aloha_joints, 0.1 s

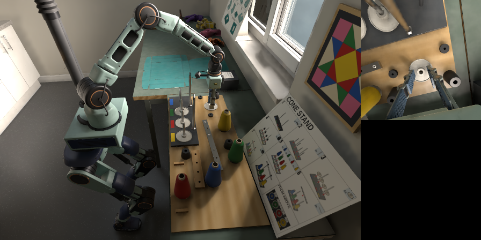R joints -36 45 -25 87 22 53 4, 555 185 37, -1 0 -100, 0 100 0, 40. Torso joints 275. Base. Camera 352 -696 727, 2 74 -67, 100 -6 -3
[-0.632, 0.784, -0.439, 1.523, 0.388, 0.932, 0.072, 0.29, 0.275, 0.000, 0.000, 0.000]

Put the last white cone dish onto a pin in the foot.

[-0.632, 0.784, -0.439, 1.522, 0.388, 0.932, 0.072, 0.11, 0.275, 0.000, 0.000, 0.000]
